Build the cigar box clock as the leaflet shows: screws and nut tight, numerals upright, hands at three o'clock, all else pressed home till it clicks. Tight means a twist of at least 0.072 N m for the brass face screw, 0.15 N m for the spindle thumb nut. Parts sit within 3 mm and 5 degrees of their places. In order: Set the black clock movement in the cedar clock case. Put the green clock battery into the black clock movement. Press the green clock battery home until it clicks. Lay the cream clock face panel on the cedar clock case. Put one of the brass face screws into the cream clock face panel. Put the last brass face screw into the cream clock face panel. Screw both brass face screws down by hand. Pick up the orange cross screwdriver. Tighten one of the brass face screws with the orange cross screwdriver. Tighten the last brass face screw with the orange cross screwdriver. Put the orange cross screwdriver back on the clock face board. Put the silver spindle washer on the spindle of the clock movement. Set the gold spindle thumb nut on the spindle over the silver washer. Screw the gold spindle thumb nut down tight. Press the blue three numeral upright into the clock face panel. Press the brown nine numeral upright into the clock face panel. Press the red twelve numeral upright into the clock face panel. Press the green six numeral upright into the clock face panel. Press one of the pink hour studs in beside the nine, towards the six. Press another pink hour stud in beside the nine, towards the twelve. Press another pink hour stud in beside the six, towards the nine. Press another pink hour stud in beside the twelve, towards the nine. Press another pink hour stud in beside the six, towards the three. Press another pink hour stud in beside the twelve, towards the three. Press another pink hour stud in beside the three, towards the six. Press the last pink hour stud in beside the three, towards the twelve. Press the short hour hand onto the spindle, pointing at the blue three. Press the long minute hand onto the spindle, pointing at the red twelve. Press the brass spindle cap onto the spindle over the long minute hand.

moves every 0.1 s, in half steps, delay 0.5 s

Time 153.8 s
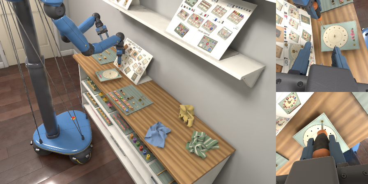C537 R483719636502600501497501400030e429664576 L450689670547570447412536470046e370677650

R501506498500528500500
R501506498500530500500
R501506498500530500500
R500506500500530500500
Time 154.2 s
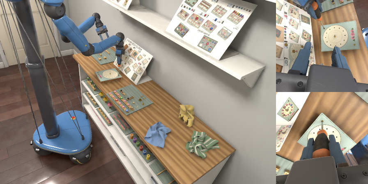C537 R483719636502600500479501402030e429664576 L450689670547570447412536470046e370678650

R500506500500530500500
R501506498500526500500
R501506498500518500500
hold
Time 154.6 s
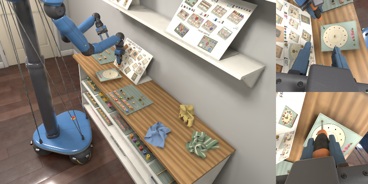C537 R483719636502600500459501409030e429664576 L450689670547570447412536470046e370678650

hold
R499504497500490500500 L507504479497500508500
R499500497500482500500 L514508454494500517500
R498484499501484503500 L516508438491500524500
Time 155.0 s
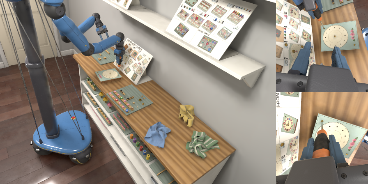C537 R483719636502600500443501418030e429664576 L450689670547570447412536470046e370678650

R498468499505488504500 L518508428490500526500
R491468495515484505500 L519508424490500528500
R483482489521476506500 L519512424488500528500
R479490486523474506500 L518526428491500520500
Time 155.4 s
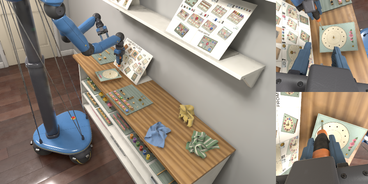C537 R483719636503600500449501414030e428664576 L451690666543572445410530469046e370678650

R478492486525474507500 L520538433493500512500
R478492486526474505500 L517540449497500508500
R479492488525474503500 L510534465
R479492488525474501500 L504520482
